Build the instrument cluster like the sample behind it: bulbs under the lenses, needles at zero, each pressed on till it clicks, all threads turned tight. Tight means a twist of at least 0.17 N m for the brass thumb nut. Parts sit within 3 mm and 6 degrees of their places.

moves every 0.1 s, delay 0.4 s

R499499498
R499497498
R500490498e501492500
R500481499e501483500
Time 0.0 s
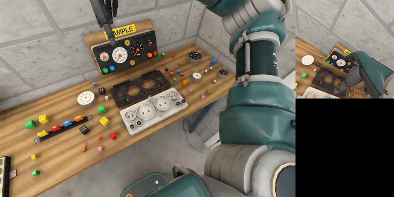C555 R468553343500600500457500590096t515488623i521606624m504606625r487607622l472604602e557533329

R499477498e501478500
R499477498e501479500
R499481498e502481500
R500488499e502487500
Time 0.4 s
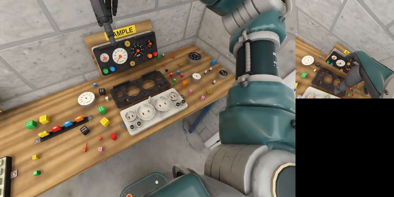C555 R468552343500600499457501590096t515488623i521606624m504606625r487607622l472604602e557533329

hold
hold
hold
hold
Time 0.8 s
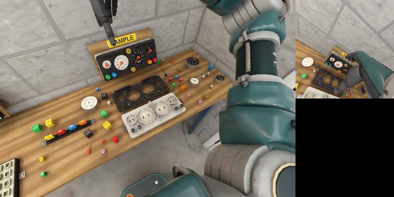C555 R468553343500600500457501590096t515488623i521606624m504606625r487607622l472604602e557533329

hold
R499499498 B499498500
B495490500
B489478499
B483466499
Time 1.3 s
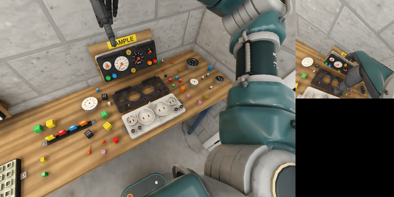C555 R468553343500600499457501590096t515488623i521606624m504606625r487607622l472604602e557533329

B479460499
B478458499
B480461499
B484468499
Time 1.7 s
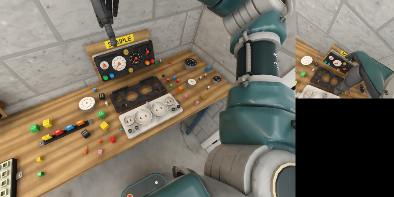C555 R469553343501600500457501590096t515488623i521606624m504606625r487607622l472604602e559533328

B489478500
B495490500
hold
hold
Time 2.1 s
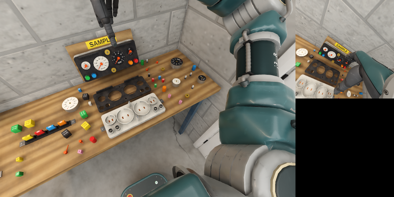C555 R467553343500600499457500590096t515488623i521606624m504606625r487607622l472604602e555533329

B500499500
R502500497499500502500
R500501494497500504500
R494503491494501506500e503503500
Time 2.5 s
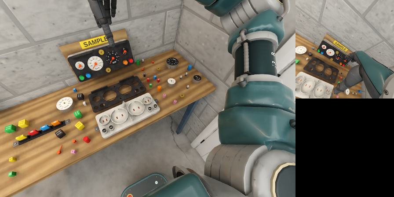C555 R467553343501600499457501590096t515488623i521606624m504606625r487607622l472604602e556533329

R486505486490502509500e503501499
R483505482487502511500e505502499
R482504478484503514500e507504499
R482503475479505517500e509504498
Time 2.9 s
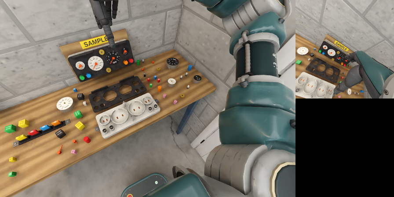C555 R466554341495600495457503590096t515488623i521606624m504606625r487607622l472604602e557534329

R481500472475507518500e509507499
R479496469471509519500e509507499
R477491467466511520500e510506498
R479484468461513520500e511506497
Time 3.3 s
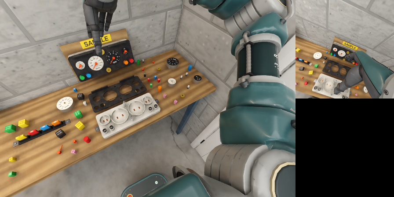C555 R458555332474592471460517590096t515488623i521606624m504606625r487607622l472604602e560535328

R481477471456515520500e512508497
R483471477451517519500e513509497
R485465485446518518500e512510497
R489462496442519516500e513509496
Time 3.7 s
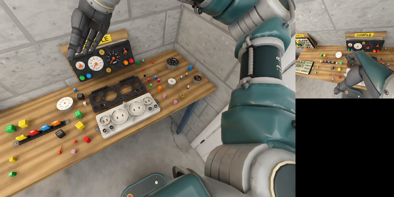C555 R448550317444557439464550579096t515488623i521606624m504606625r487607622l472604602e563537327

R493462508438520515500e514509495
R497465520435520513500e514509495
R501471531432520512500e513509495
R504482541429519511500e513509495
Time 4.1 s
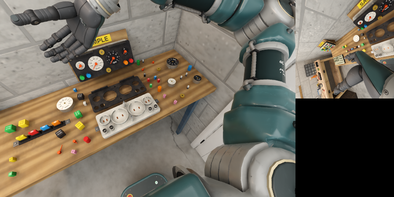C555 R440533311420487441462587532096t515488623i521606624m504606625r487607622l472604602e568540326

R508496546428519510500
R511511549428518509500
R514525548429518509500
R517538544431520509500
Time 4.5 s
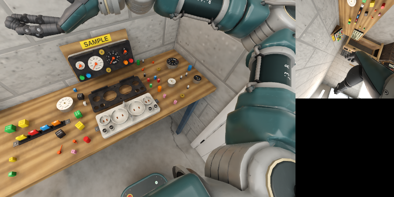C555 R440519327418443508446572457096t515488623i521606624m504606625r487607622l472604602e573542324

R520548538434521508500e510505495
R524556531437522508500e508504495
R527560523440524508500e508504495
R530563514444526507500e507503495
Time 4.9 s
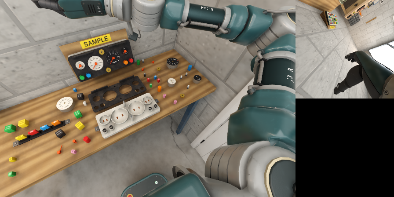C555 R447530351436483575424498435096t515488623i521606624m504606625r487607622l472604602e577545322

R532562506448527505500e507502495
R534560500453528503500e508502495
R535556494458529502500e506504496
R536550491464528500500e508505495
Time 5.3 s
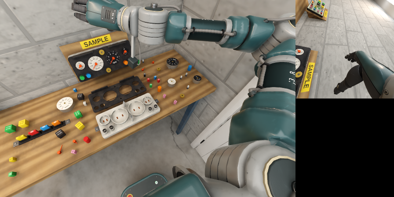C555 R459559362463553577413451492096t515488623i521606624m504606625r487607622l472604602e581547320

R535543490470526499500e509504494
R532536490475524498500
R529528490479521497500
R525523490483518497500
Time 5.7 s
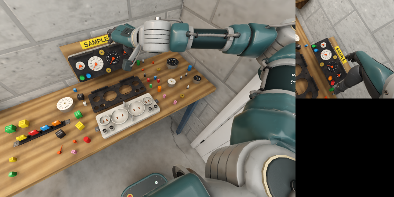C555 R476586360486591539425465557096t515488623i521606624m504606625r487607622l472604602e584549318

R519517491488514497500
R514512492491510498500
R508507494495506498500
R503503497498503499500
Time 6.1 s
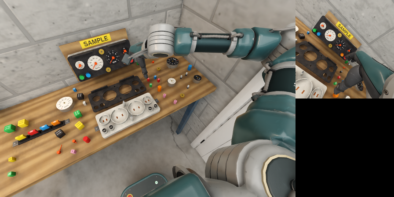C555 R489599355497600509448491585096t515488623i521606624m504606625r487607622l472604602e587550316

hold
hold
hold
R500499499
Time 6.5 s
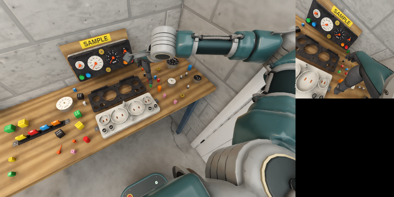C555 R494603353500600500458500591096t515488623i521606624m504606625r487607622l472604602e587550316

hold
Ri499500500m500491500r500498500
Ri497500500m500470494r500475500l501490505
Ri495500500m501448474r501445484l504460505
Rm502451454r502442458l507439483
Ri497500500m502473459r502465448l506451456
Rr501489468l503479457
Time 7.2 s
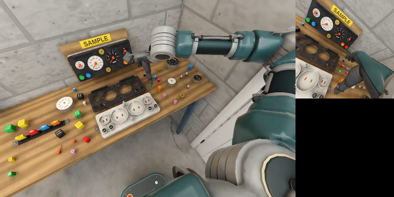C555 R494603353500600500458500591096t515488623i520606624m504600625r487604622l472604602e587550316

Rm500499493
Rr501500498l500501492
R500499499t500503501i500498501r500501496
R501497502500502500500r500500498
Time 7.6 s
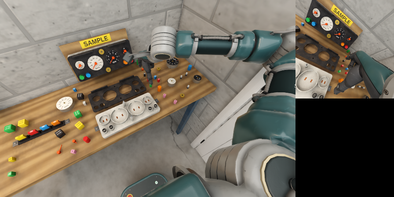C555 R494603353500600500458500591072t515488623i515605624m506544578r489540574l479538575e587550316

R505495507500504500500r500500498l500500499
R512494517500509500500r500500498
R519493528500514500500
R525492537500519500500
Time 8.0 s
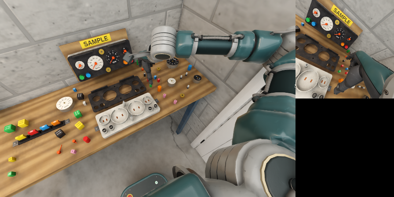C555 R494603354500600500459500591069t515490624i515603625m506544575r490540568l479539560e587550316

R528491541501521500500e498496501
R529493543501521499500e496495503
R528495543501521499500e492497506
R529497543501522499500e491500507
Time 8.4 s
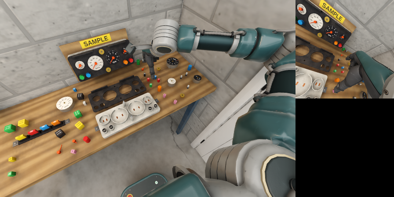C555 R501600363500600499473500596067t515491624i515602625m506544575r490540566l478539560e588550315

R529499543501522500500e488500509
R529502543501522500500e486500510
R528506541501521499500e481501513
R526515538501519499500
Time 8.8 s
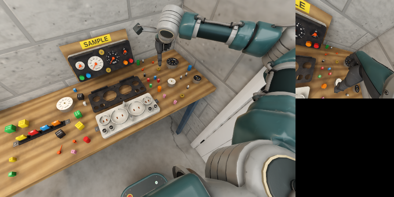C555 R513599383500600500506500600067t515491624i515602625m506544575r490540566l478539560e585549317

R523524534501517500500
R520534529501515499500
R517541525501513499500
R514545521501511500500
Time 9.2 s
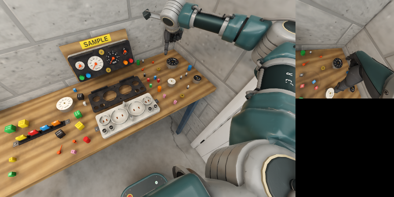C555 R526600402500600500537500593067t515491624i515602625m506544575r490540566l478539560e578549322

R512546518501510500500e473519512
R509542514501508499500
R506534510501505499500
R504523504
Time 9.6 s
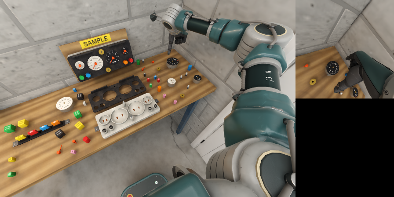C555 R534616415500600500557500582067t515491624i515602625m506544575r490540566l478539560e569556327

R502512501501501500500
R500505499
hold
hold
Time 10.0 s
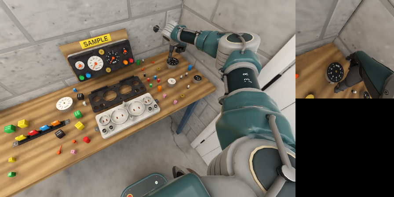C555 R539634421501600500565500576067t515491624i515602625m506544575r490540566l478539560e561563329

hold
hold
hold
R499498496
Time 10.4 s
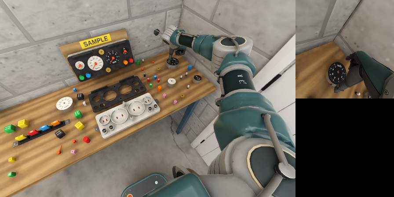C555 R539636422500600500565499576067t515491624i515602625m506544575r490540566l478539560e560564329

hold
R499498497
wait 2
R498500499
R497503500
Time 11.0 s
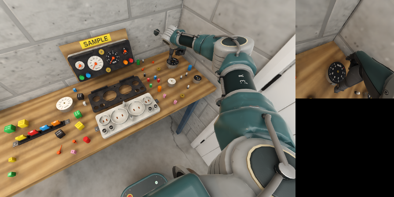C555 R539636421501600500565499576067t515491624i515602625m506544575r490540566l478539560e560564329

R496507501501499500500
R496510501
R497512499
R498512499
R500510498
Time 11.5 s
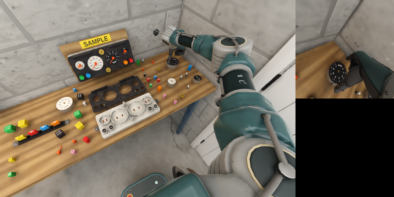C555 R538637422500600500565499576067t515491624i515602625m506544575r490540566l478539560e559565330

R500507498
R500503498
hold
hold
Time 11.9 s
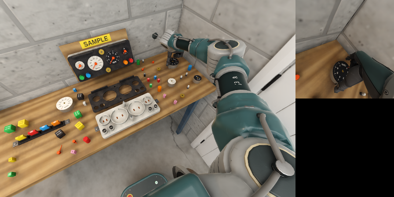C555 R537643422500600501565499576067t515491624i515602625m506544575r490540566l478539560e556568330

hold
Rt500506500i500495500
hold
Rt500505500
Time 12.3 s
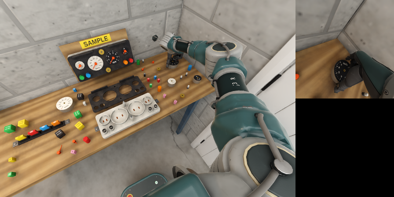C555 R537644422500600501565499576067t515491624i515602625m506544575r490540566l478539560e556569330

Rt500505500i500504499
Rt500506500i500508498
Rt500503501i500505499
Rt500508501i500495501m500500498r500500499l500500499
Rt500510501i500490502m501500497r500500497l501500497
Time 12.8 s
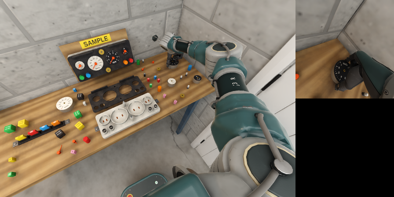C555 R537644422500600501565499576057t515497624i515594627m506544575r490540566l478539560e556569330

Rt500510500i500491501m501500497
Rt500510500i500492501m500500497r500500497l501501497
R499497498500499500500t500511500i500491501m500500497r500500497
R499493497500498500500t500513500i500489501m500500497r500500497l500500498
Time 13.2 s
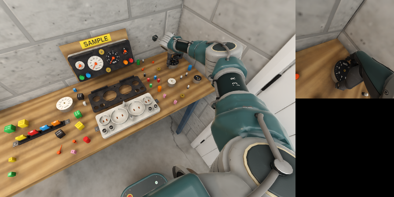C555 R537644422500600501565499576052t516503625i515596627m506544574r490540565l478539559e556569330

R497488494500494500500i500487501m500500497r500500497l500500498
R494484488500487501500m500500497r500501497l500500498
R490483482500479501500m500500497l500501498e532486489
R487484477500472500500e535485486
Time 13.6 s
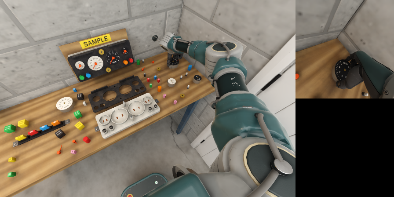C555 R537644422500600501564499577049t515505625i515594627m506544570r490540561l479540555e557568330

R485486474500468500500i501489501m500500497r500501498l500501498
R484489473499466500500
R484490474499466501500
R484491474499467501500t500513500m500501499r499501499l500501499
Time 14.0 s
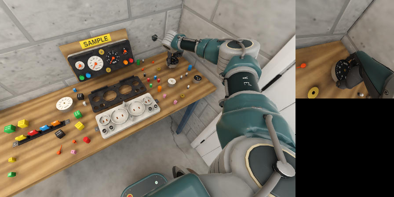C555 R534638417500600501544499590049t515505625i515593627m506544566r490541558l478540553e570563325

R485493474499467500500
R484494474500466500500
R484496474499466501500e510495493
R484497474499467501500
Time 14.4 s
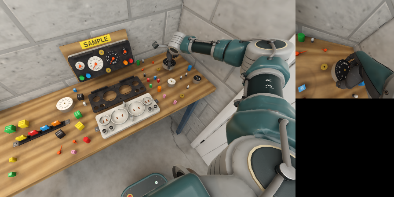C555 R527634406499600500495500600049t515505625i515593626m506544563r490541556l478541551e583560318

R484497474499467501500
R485499474499466500500
R484499474500466500500
R484499474499466500500
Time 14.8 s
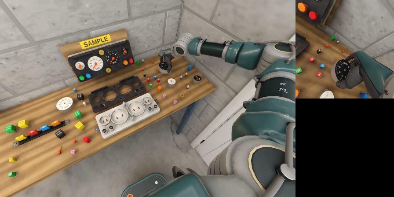C555 R520632395500600500447500585049t515505625i515593626m506545563r490542556l478542551e588558315

R484499473499466500500t502513500r500501500
R484499474499466501500
R484499474499466500500
R484499474500466500500e486503510
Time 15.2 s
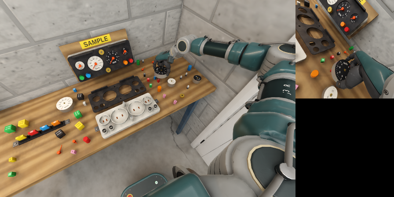C555 R514631384500600500413500549049t515505625i515593626m506545563r490542556l478542551e588561314

R485499474500466500500
R485498474500467500500
R485500474499467500500
R485500474499466500500
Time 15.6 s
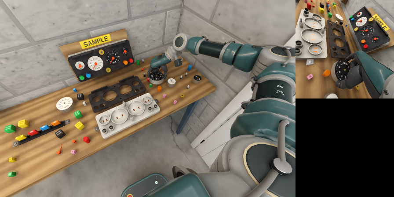C555 R507632373500600499400500500049t516505625i515593626m506545563r490543556l478542551e584563318

R485500474500466500500e477501513
R485500475500467499500
R485500475500467499500
R485501474500467500500
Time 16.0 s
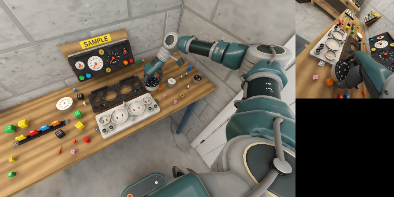C555 R501632362500600499413500451049t516505625i515593626m506545563r490543556l478542551e576565322

R485502474500467500500
R484502474499467499500t499513500e471501510
R484502474499467499500
R484502475500467500500
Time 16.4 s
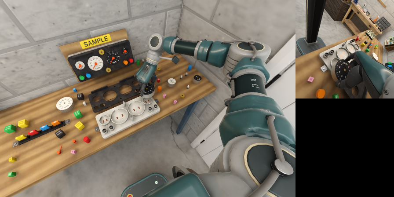C555 R495632352501600500448501415049t516505625i515593626m506545563r490543556l478542551e566566327

R487504476500469500500
R488504478500473500500
R491504484500481500500e480500504
R494504490500489500500
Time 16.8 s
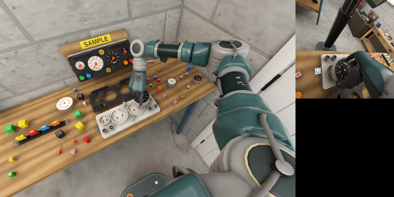C555 R488634341501600500496500400049t515505625i515593626m506545563r490543556l478542551e554567331

R497503495500495500500
hold
R500500498t502514500i500489501
hold
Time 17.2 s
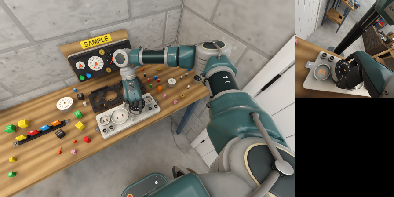C555 R484636333500600501531501405049t515505625i515593626m506545563r490543556l478542551e547568332

hold
R500501499499502502500
R499503500498504503500
R499505500498504503500
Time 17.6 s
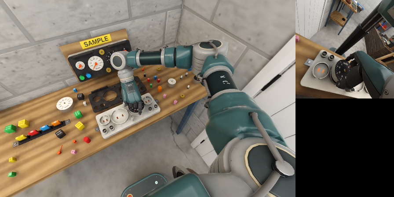C555 R484637332500600501534501406049t516504625i515593626m506545563r490543556l478542551e546568332

R499508500499503503500t499514500
R500509500
R500508499
hold
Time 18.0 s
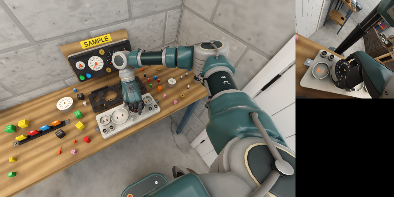C555 R483637333498600499531500405049t517505625i515593626m506545563r490543556l478542551e548569332

hold
hold
R500501498
R499499498
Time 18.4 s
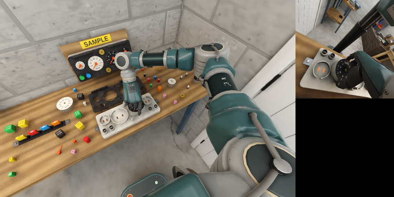C555 R483640333495600498529499404050t516505625i515594626m506545563r490543556l478542551e548570332

R499496498
R499493498
R500492499
R500494499
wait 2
